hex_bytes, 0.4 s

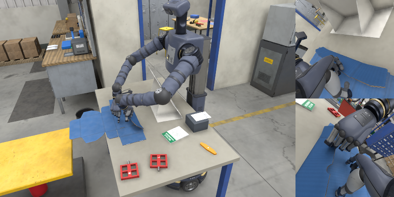R -251 884 1222, -2 100 0, -1 0 -100, 60, tips 12 -4 124, 13 96 126, 6 45 63, -10 43 56, -22 42 51. L -168 857 1153, -5 99 -13, -28 -14 -95, 24, tips 16 -16 107, 18 -66 102, 6 -43 74, -10 -41 66, -21 -39 59. Base. Camera 1720, -2 51 86, 100 5 0

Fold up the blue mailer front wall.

8008008008008008008898008008008008008008008008008008008008008008008067FC7FE800800800AB58008008007E0780825800800800800800800800800800800800800
